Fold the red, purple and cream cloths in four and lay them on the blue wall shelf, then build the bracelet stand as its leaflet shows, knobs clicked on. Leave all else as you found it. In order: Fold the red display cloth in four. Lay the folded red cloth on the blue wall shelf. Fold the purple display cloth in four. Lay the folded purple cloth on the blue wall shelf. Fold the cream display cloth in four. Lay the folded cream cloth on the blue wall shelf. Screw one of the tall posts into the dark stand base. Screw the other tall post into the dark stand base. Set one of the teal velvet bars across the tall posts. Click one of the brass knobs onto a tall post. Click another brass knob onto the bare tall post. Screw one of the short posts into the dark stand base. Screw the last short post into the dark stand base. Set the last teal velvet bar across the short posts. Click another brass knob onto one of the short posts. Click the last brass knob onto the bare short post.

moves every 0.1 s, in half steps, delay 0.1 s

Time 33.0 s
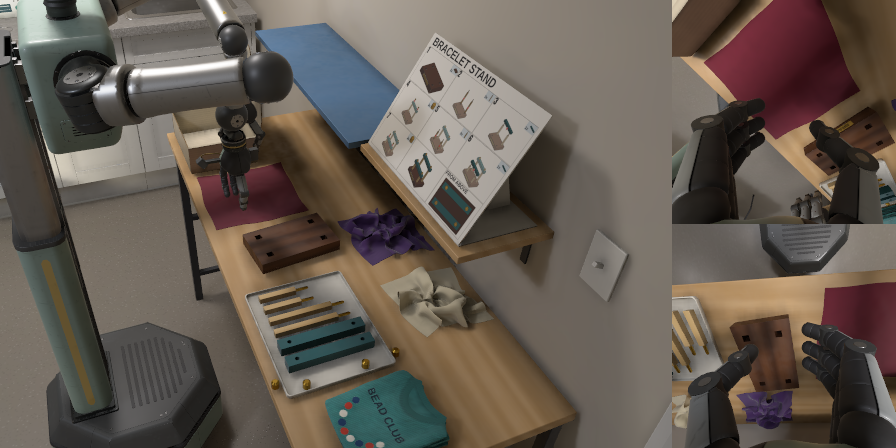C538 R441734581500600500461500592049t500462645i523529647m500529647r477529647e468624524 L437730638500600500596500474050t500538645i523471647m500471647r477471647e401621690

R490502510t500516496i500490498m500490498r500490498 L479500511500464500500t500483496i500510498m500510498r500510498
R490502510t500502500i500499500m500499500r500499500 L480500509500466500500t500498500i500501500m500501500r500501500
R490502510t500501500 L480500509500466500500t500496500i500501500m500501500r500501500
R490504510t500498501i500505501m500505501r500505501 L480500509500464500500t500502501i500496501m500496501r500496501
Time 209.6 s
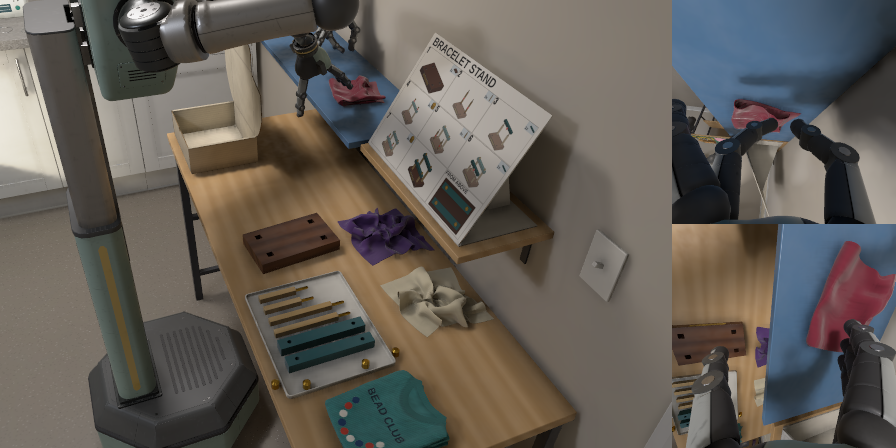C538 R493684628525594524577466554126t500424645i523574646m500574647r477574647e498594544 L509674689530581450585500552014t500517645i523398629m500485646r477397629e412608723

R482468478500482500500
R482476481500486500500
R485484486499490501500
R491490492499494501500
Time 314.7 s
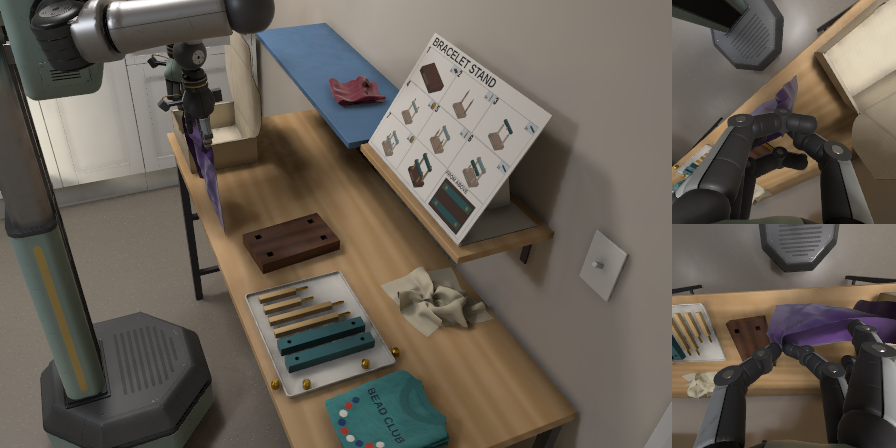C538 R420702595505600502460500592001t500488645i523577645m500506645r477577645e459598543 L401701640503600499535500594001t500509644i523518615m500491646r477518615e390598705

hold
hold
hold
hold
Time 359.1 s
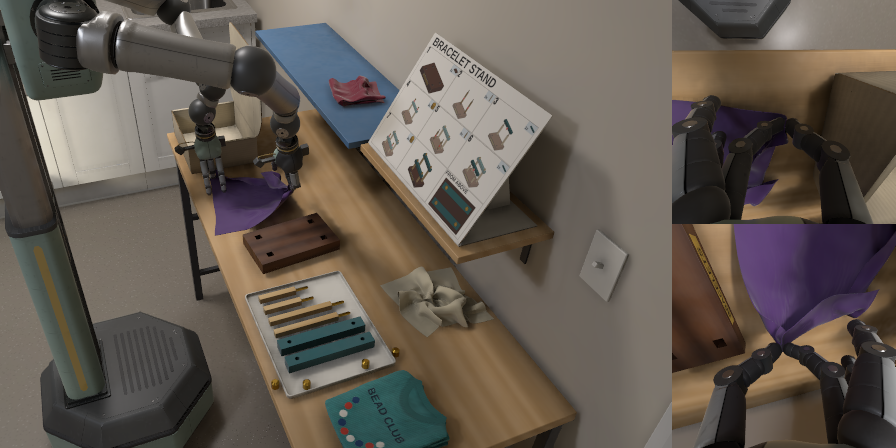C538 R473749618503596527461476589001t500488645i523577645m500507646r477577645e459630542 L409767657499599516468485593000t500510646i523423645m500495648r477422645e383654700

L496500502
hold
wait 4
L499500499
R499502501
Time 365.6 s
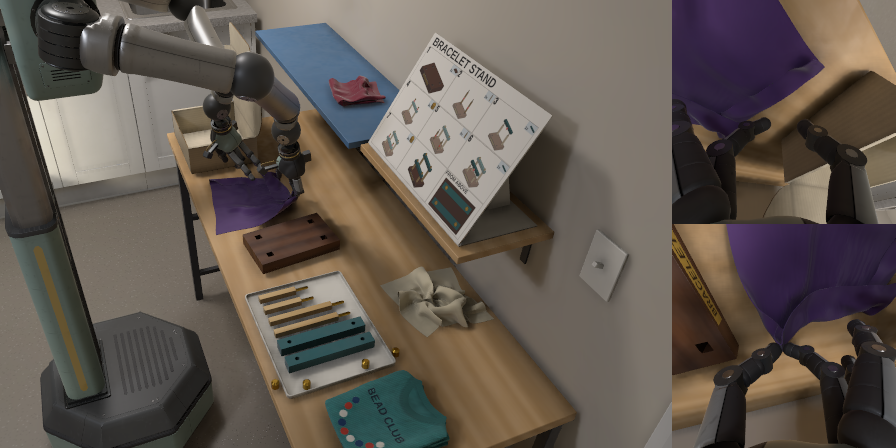C538 R476757622508596525461480590001t500488645i523577645m500507646r477577645e457636549 L425757658505595530414489549030t500525645i523397629m500477646r477397629e395647690

L520500505498470493500
L521500504498470493500e511494486
L523500505500470492500e516486483
L523500508500470492500e512492484
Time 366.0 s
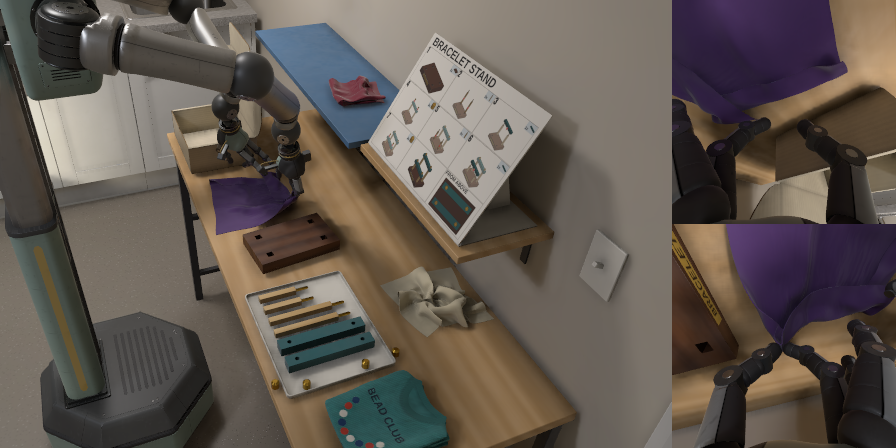C538 R476757622508596525461480590001t500488645i523577645m500507646r477577645e457636549 L430757659503595530404494528030t500525645i523397629m500477646r477397629e396648688

L524502509501472493500
L527504512501474496500
L530508515500474497500
L534510516501474499500
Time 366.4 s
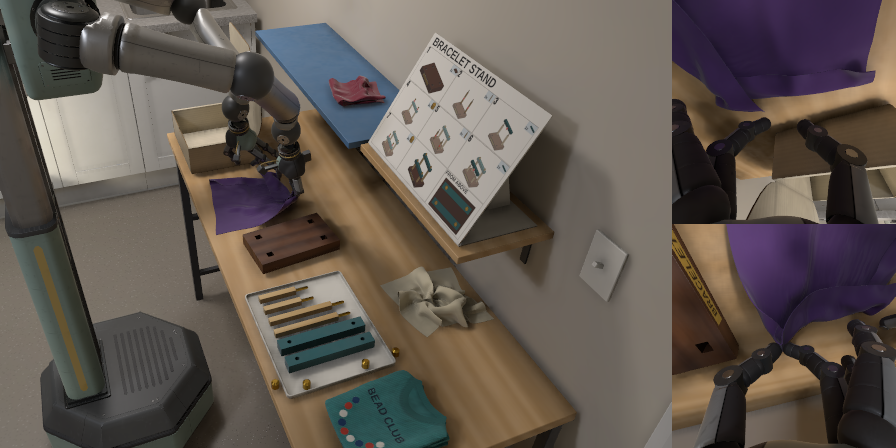C538 R476757622508596525461480590001t500488645i523577645m500507646r477577645e457636549 L436758661501595532400499507030t500525645i523397629m500477646r477397629e398648685

L534514516501476499500
L530514512501480499500
L524510512501484499500
L514506508501490499500
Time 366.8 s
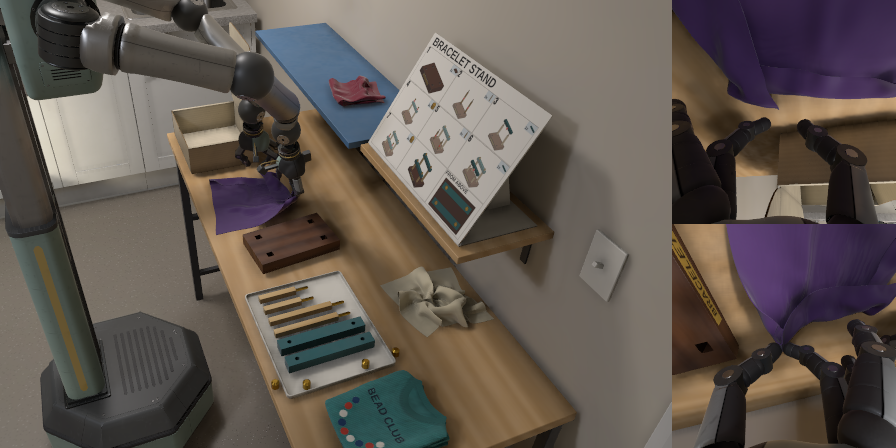C538 R476758622508596525461480590001t500488645i523577645m500507646r477577645e457636549 L444761665496595532401500489030t500525645i523397629m500477646r477397629e400650678

L507504504500494500500
hold
L499498501
hold
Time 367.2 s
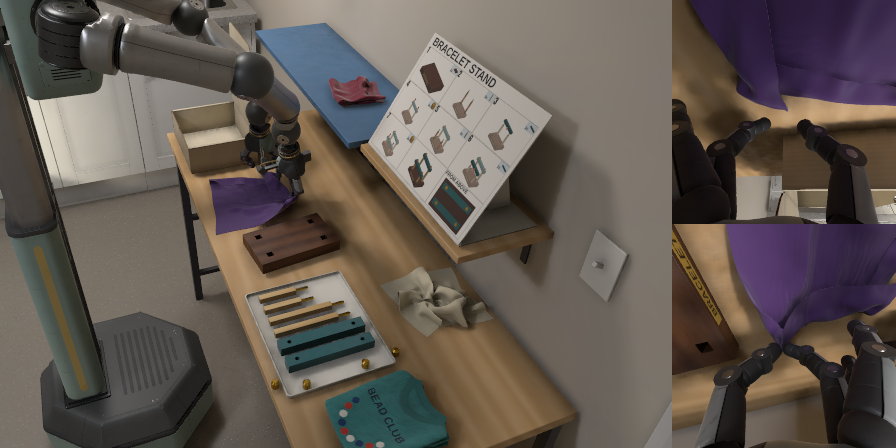C538 R476757622508596525461480590001t500488645i523577645m500507646r477577645e457636549 L446762666494595532401500483030t500525645i523397629m500477646r477397629e400651674

hold
L499498501
L501500501
L506504503500502497500
L509506503
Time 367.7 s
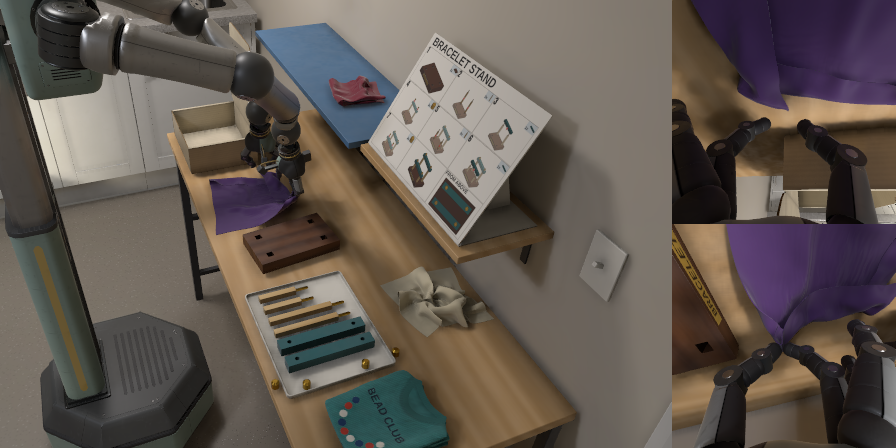C538 R476757622508596525461480590001t500488645i523577645m500507646r477577645e457636549 L447763666494595532401500483030t500525645i523397629m500477646r477397629e401651674

L511508502501502499500
L510510501501504499500
L507512501500504497500
L504514501499504499500
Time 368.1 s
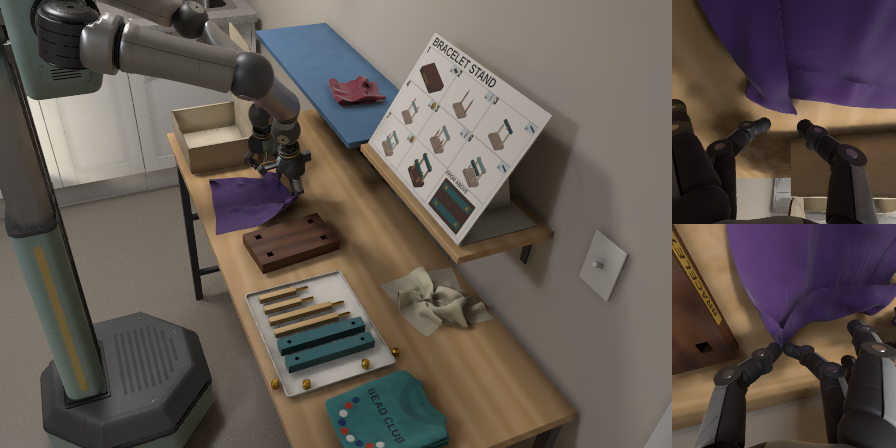C538 R476757622508596525461480590001t500488645i523577645m500507646r477577645e457636549 L449765667496594533401501485030t500525645i523397629m500477646r477397629e401652671

L500516500
L499516501
L499514501
L497512500
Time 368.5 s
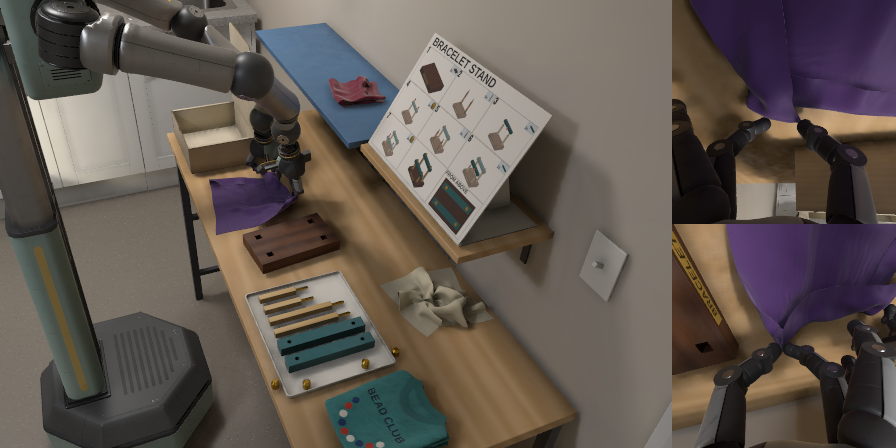C538 R476757622508596525461480590001t500488645i523577645m500507646r477577645e457636549 L450769667497595532401501487030t500525645i523397629m500477646r477397629e401655669

L496508499
hold
L496500502
hold
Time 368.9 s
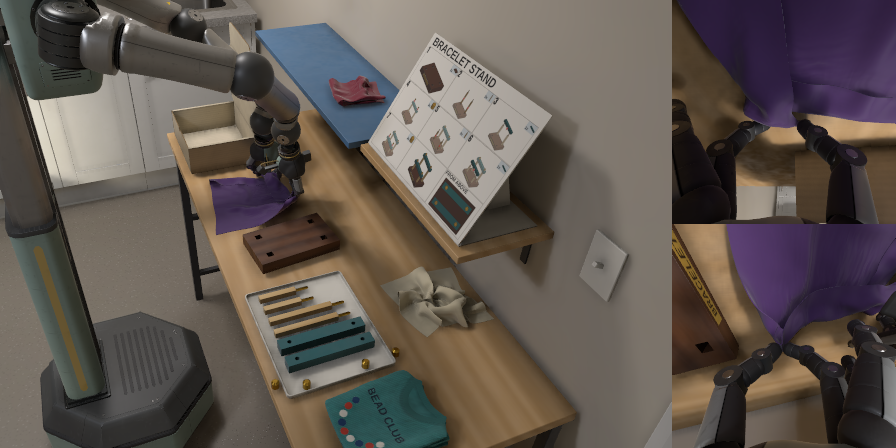C538 R476757622508596525461480590001t500488645i523577645m500507646r477577645e457636549 L450771667497595532401501487030t500525645i523397629m500477646r477397629e400656667

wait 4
L497496500
hold
hold
hold
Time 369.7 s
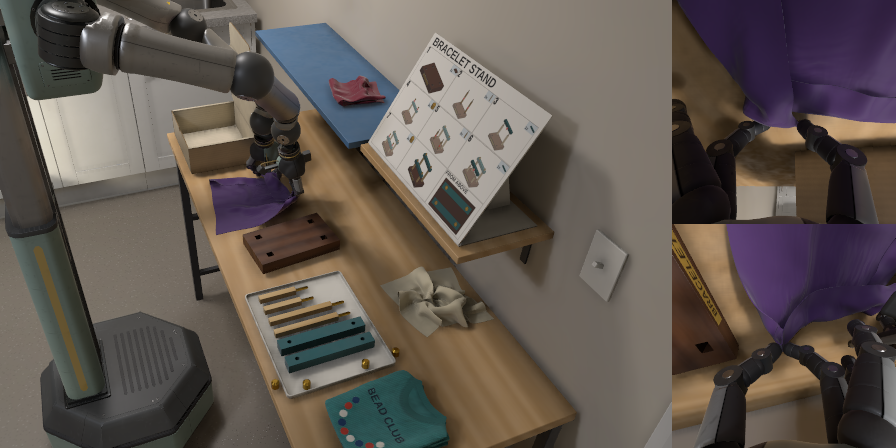C538 R476757622508596525461480590001t500488645i523577645m500507646r477577645e457636549 L450771667497595532401501487030t500525645i523397629m500477646r477397629e400656667

L496498502
L496500502
L497502500
hold
hold
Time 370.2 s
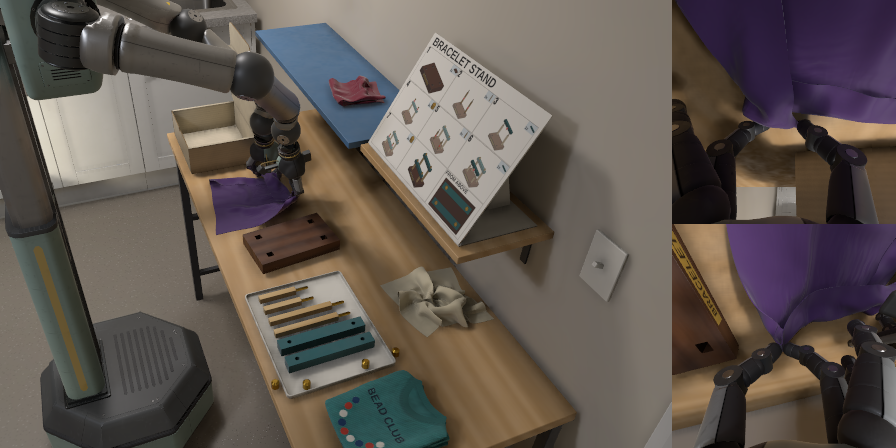C538 R476757622508596525461480590001t500488645i523577645m500507646r477577645e457636549 L450771667497595532401502487030t500525645i523397629m500477646r477397629e400656667

hold
L496500502
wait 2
L497500500
hold
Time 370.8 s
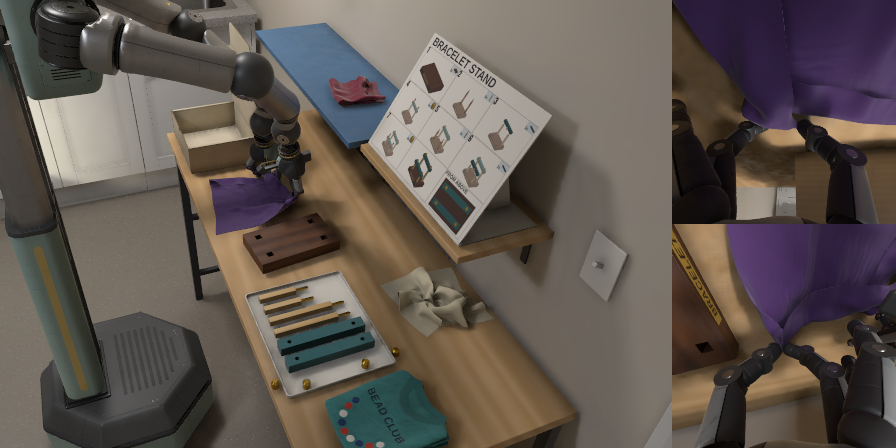C538 R476757622508596525461480590001t500488645i523577645m500507646r477577645e457636549 L450772667497595532401501487030t500525645i523397629m500477646r477397629e400657667

hold
L496498502
L493494504
L490490510503500500500
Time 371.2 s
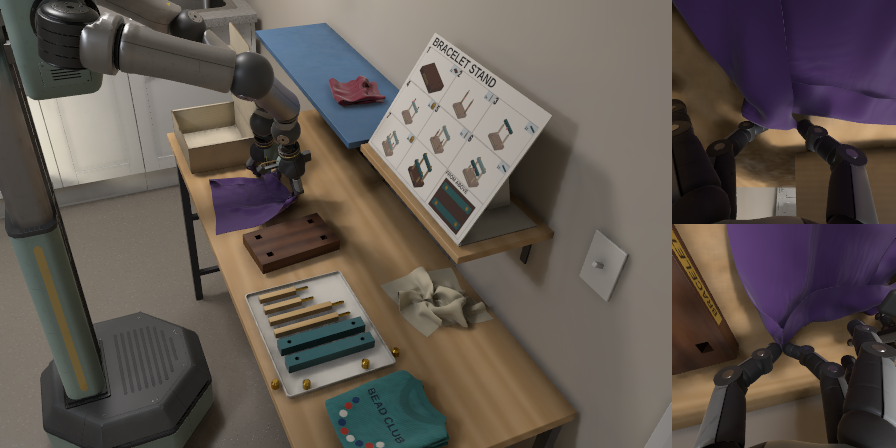C538 R476757622508596525461480590001t500488645i523577645m500507646r477577645e457636549 L450772667497595532401501487030t500525645i523397629m500477646r477397629e400657667

L490482513504500501500
L490472507503504503500
L490466499501508501500
L489464495503512500500e506474525
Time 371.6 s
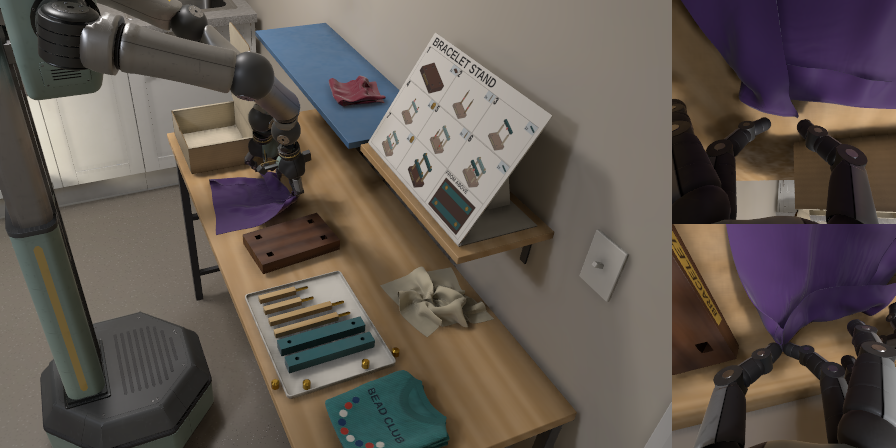C538 R476757622508596525461480590001t500488645i523577645m500507646r477577645e457636549 L449767669497594534401500489030t500525645i523397629m500477646r477397629e400655670

L487464493503514500500
L487472493503520503500
L488482492502526504500
L490486493503530506500
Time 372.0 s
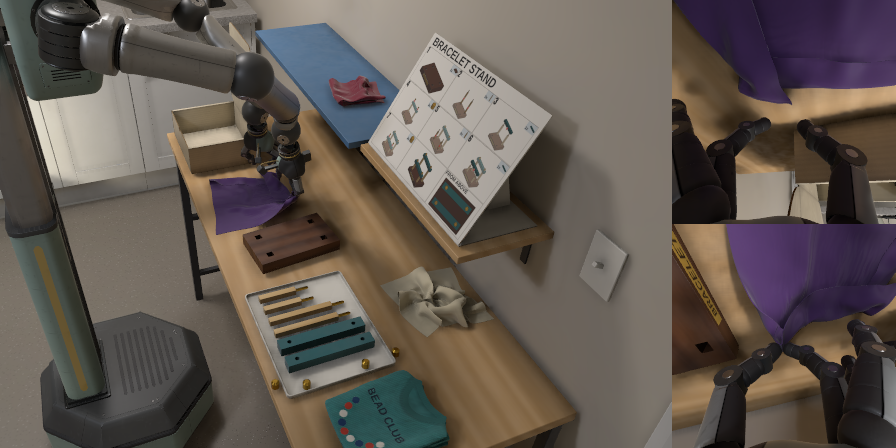C538 R476757622508596525461480590001t500488645i523577645m500507646r477577645e457636549 L447761667501593536400500502030t500525645i523397629m500477646r477397629e401649676

L490488493503532506500
L488488492503532506500
L490488490503532506500
L491492492503530506500
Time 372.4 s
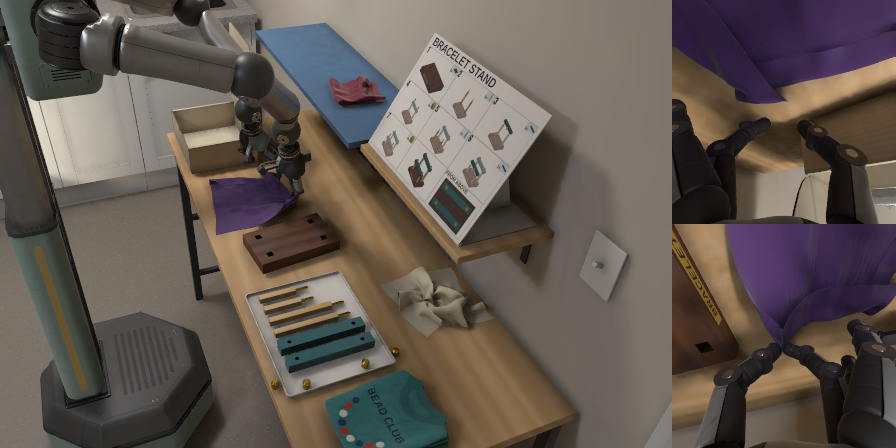C538 R476757622508596525461480590001t500488645i523577645m500507646r477577645e457636549 L445759666506593537404495526030t500525645i523397629m500477646r477397629e401646679

L493494493502530507500
L493494493502532507500e504484501
L494494495503532506500e506482500
L494496495503532506500
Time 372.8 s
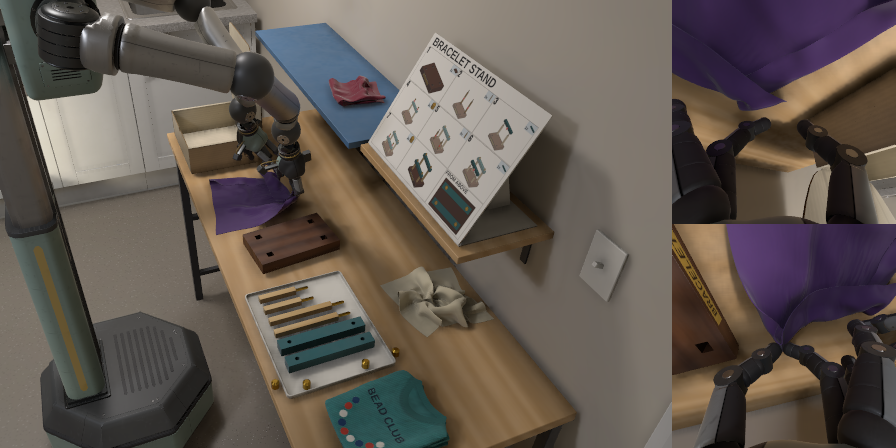C538 R476757622508596525461480590001t500488645i523577645m500507646r477577645e457636549 L444758664510592537413490548030t500525645i523397629m500477646r477397629e402644680

L496496499504532504500
L497498500506532503500
L496500499507530501500
L499500499507530498500e499500504
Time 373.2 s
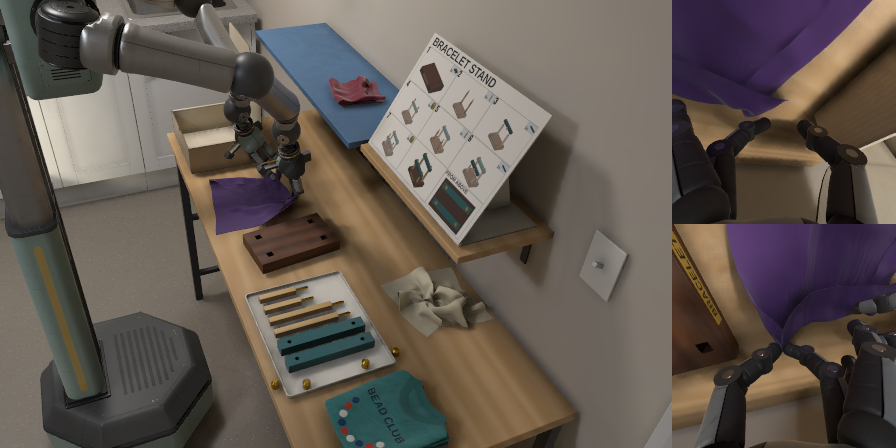C538 R475757622508596525461480590001t500488645i523577645m500507646r477577645e457636549 L444757664516591537427485567030t500525645i523397629m500477646r477397629e402641681

L500502500507532498500e493508510
L501504501508532500500
R497498500 L501504501508530500500e492510509
L501504501508532500500e488512516
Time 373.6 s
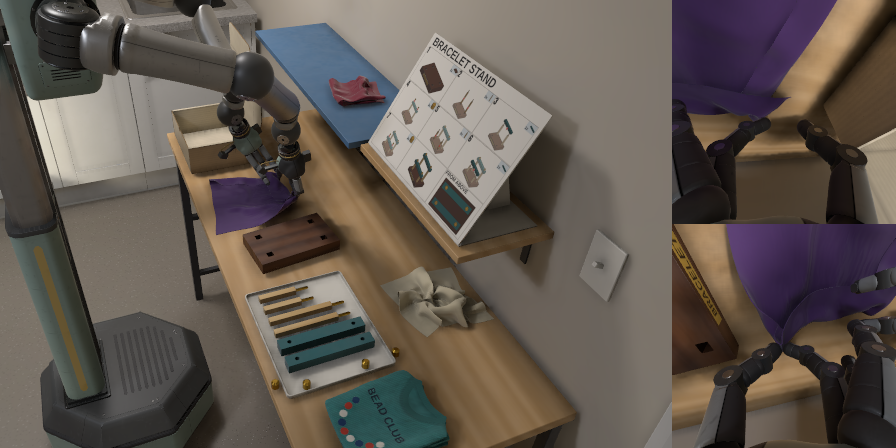C538 R476757622508596525461480590001t500488645i523577645m500507646r477577645e457636549 L445758664525589538445481581030t500525645i523397629m500477646r477397629e401641683

L501506501507532501500e485514519
L503508503506532500500e485512519
L504508504507530498500e485510519
L504508504507526498500e486512515
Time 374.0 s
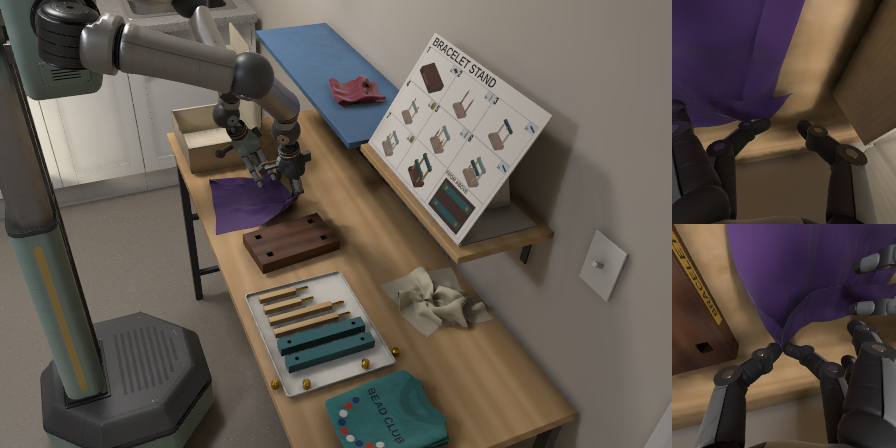C538 R475757622508596525461480590001t500488645i523577645m500507646r477577645e457636549 L446760664534587535465476591030t500525645i523397629m500477646r477397629e398644687

L503506503506520500500e492504512
L501504501503514500500
L501500501501508499500e495504506
Le493506507
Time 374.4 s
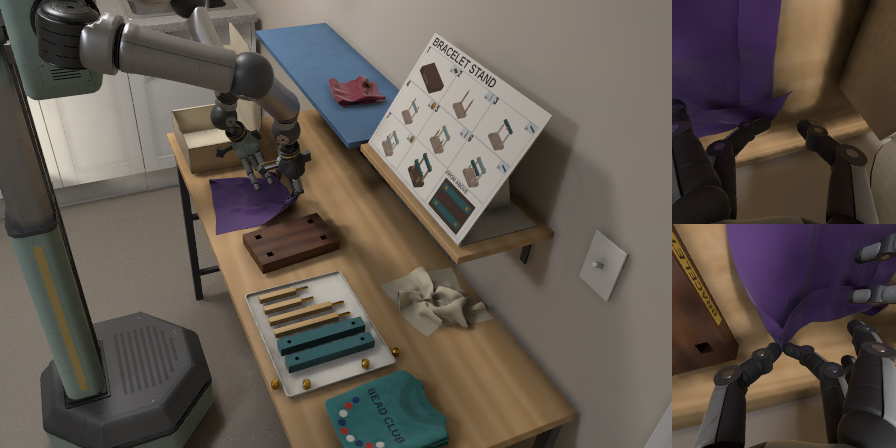C538 R475758622508596525461480590001t500488645i523577645m500507646r477577645e457636549 L447761665539586534478473594030t500525645i523397629m500477646r477397629e397645689

L497500500500500500500
hold
L499498499
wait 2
L499498499
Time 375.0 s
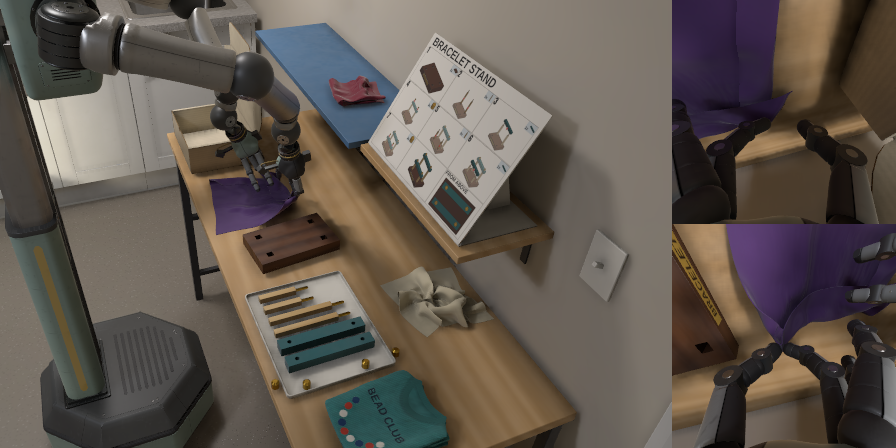C538 R475757622508596525461480590001t500488645i523577645m500507646r477577645e457636549 L447762665539586533479473594030t500525645i523397629m500477646r477397629e396646690

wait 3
L499498499
L499498499497500497500
L499498499493500496500
L500498500491498495500
L499500499489496495500
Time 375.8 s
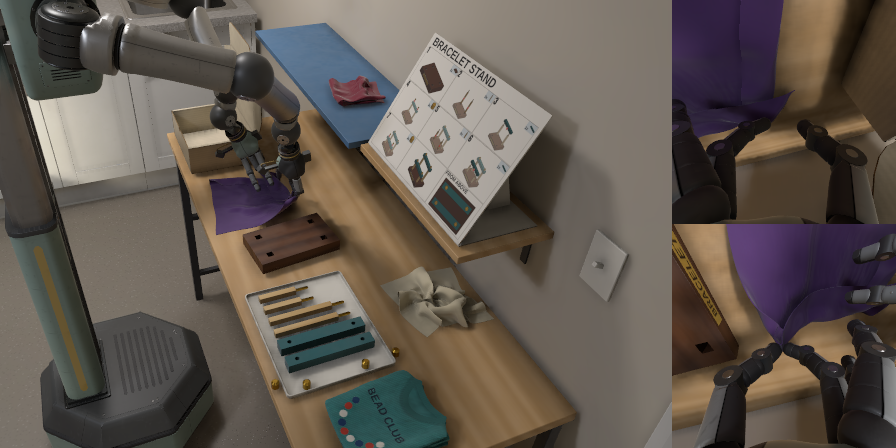C538 R475758622508596525461480590001t500488645i523577645m500507646r477577645e457636549 L447762665540586532478476594030t500525645i523397629m500477646r477397629e395645691

L497502497486496492500e478506526
L497504497484498491500
L499504499484496491500e473510529
L500504500486496492500
